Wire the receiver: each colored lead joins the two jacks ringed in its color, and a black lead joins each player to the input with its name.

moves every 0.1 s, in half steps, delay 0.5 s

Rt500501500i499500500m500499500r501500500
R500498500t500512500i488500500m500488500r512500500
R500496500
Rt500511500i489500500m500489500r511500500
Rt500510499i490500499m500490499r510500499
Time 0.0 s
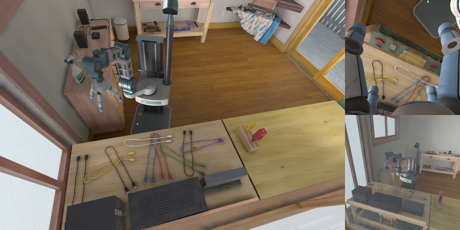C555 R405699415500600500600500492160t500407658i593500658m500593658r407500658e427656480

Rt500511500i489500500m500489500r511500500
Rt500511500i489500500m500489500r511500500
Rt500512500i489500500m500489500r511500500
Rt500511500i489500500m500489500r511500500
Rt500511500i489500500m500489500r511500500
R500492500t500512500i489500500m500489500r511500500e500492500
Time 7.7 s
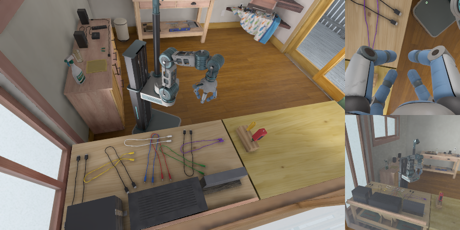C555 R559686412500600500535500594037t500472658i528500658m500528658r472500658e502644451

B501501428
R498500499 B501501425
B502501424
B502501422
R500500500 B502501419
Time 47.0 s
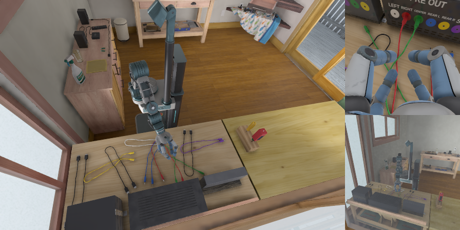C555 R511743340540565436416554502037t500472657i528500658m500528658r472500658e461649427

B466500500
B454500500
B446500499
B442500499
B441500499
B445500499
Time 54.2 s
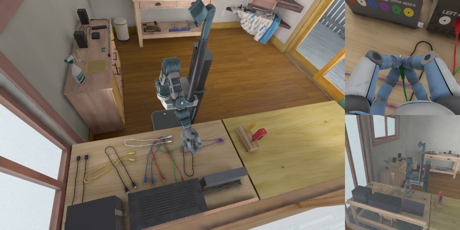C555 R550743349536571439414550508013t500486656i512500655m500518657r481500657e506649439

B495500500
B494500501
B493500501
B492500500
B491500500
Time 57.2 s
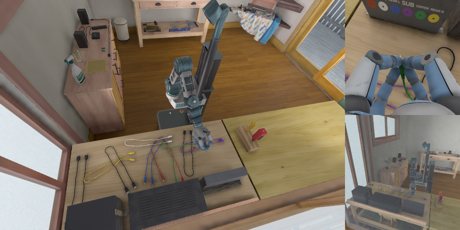C555 R570743353536571440414550508013t500486656i512500655m500518657r481500657e525649443

B494500500
B496500500
hold
hold
hold
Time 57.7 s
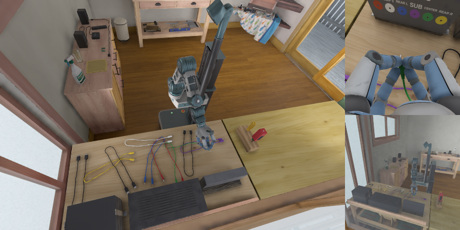C555 R575743355536571440414550508013t500486656i512500655m500518657r481500657e530649444

hold
R500500497500502500500
R500504477500510500500
R500510454500520500500
R501514433500528500500
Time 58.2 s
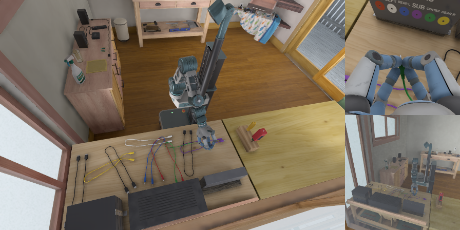C555 R576743355536571440414550508013t500486656i512500655m500518657r481500657e531649444

R501514420499534502500
R498514413499538502500
R500516414499538502500
R499518429500532500500
R498518446497524500500
R497510470497514500500
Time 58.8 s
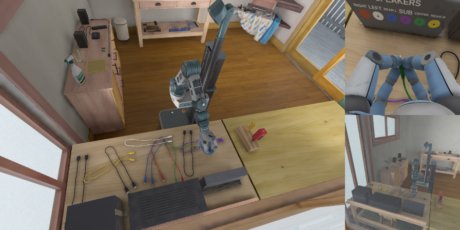C555 R575745344526571435416550521013t500486656i512500655m500518657r481500657e536651439

hold
hold
hold
hold
R500500500
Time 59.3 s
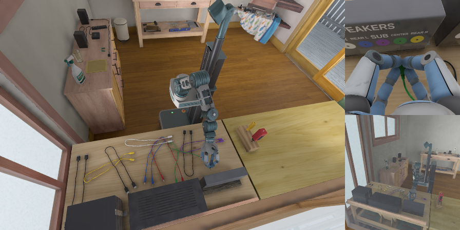C555 R575750325508571430424550543013t500486656i512500655m500518657r481500657e550660425

R500500497
R503500487500502500500
R507498475
R507500470500502500500
R505500474500502500500
R502500484
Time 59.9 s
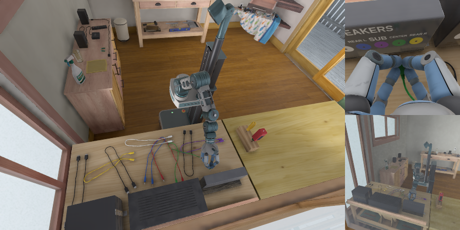C555 R575750325507571430424550543013t500486656i512500655m500518657r481500657e550660425

hold
hold
hold
hold
hold
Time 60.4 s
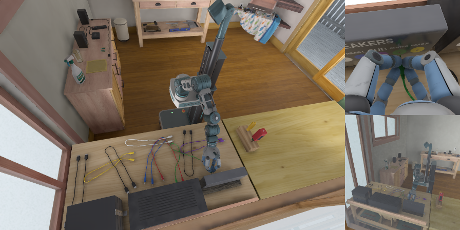C555 R576750319506571430425549544013t500486656i512500655m500518657r481500657e552663422

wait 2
R501500498
R502500497
R504500495
R502500494
R502500494
R501498496
R500498497
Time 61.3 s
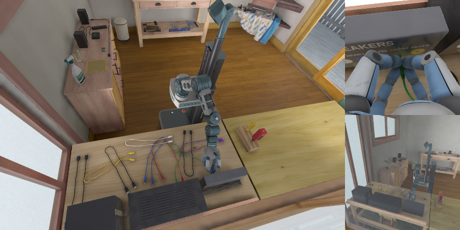C555 R576750319506571430425550544013t500486656i512500655m500518657r481500657e552664421

hold
hold
hold
R501500498t500502499i497500498m500490496r509500496
R501500496t500509495i487500492m500480490r519500490
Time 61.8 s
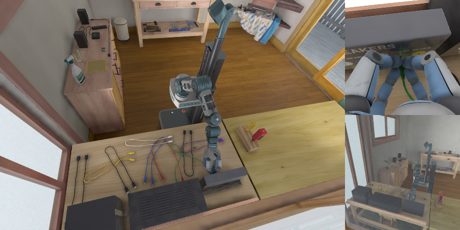C555 R577750317506571430425549544013t500486656i512500655m500518657r481500657e553665420

R502500491t500516490i477500484m500470481r529500481
R501500488t500513492i480500486m500472482r528500482
R503500487t500506497i490500494m500481489r519500489
R504500488t500499500i500500499m500490494r510500495
R504500485t500493503i508500504m500498499r501500500
R504500485
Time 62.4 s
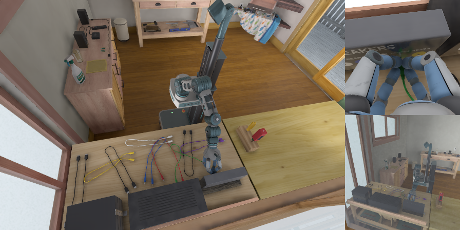C555 R577750317506571430425549544008t500489654i508500653m500516657r482500657e553665420

R504500485
R505500484t500503498i491500495m500484492r516500492
Rt500511493i477500484m500471482r528500483
Rt500515490i472500479m500466476r533500477
Rt500513492i476500482m500467477r532500478
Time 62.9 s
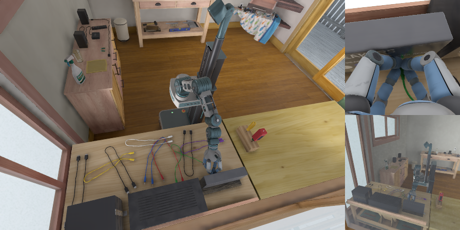C555 R577750315506572431425549545011t500487654i511500653m500517657r481500656e553666419

Rm500468478r531500479
hold
Rt500513493i476500483
hold
Rt500512493i477500484m500469479
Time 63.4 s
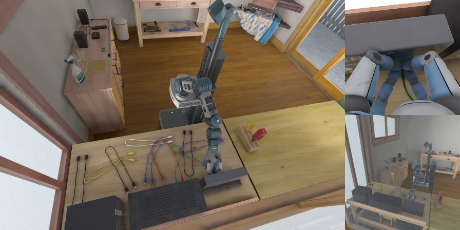C555 R577750314506572431425549545004t500491651i509500652m500515655r484500655e554667418

Rt500508495i481500487m500473483r526500484
R502500494t500502498i490500492m500481489r519500489
R501500496t500489503i506500501m500498498r503500498
R501500498t500481506i519500505m500510502r491500502
R500500503498498499500t500480506i519500505m500512502r490500502
R495498524500484500500t500479507i517500505m500512502r490500502
R490492546498472499500t500480507i514500505m500510502r491500502
R486480555494478498500t500486505i506500502m500502500r497500501
R486468557491490498500t500499501i501500500r501500500
R491462551488496499500t500505499i498500500
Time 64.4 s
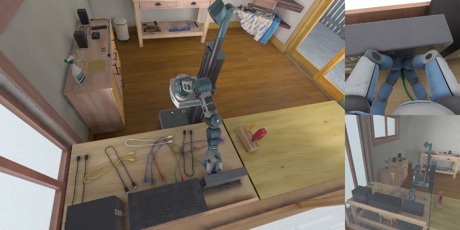C555 R577750315506571430425549544012t500488652i515500653m500518656r480500656e553666419

R489466544490500497500t500507498i497500499m500498500
R489478527492500497500
R497492510
Rt500502500i499500500
Ri499500500
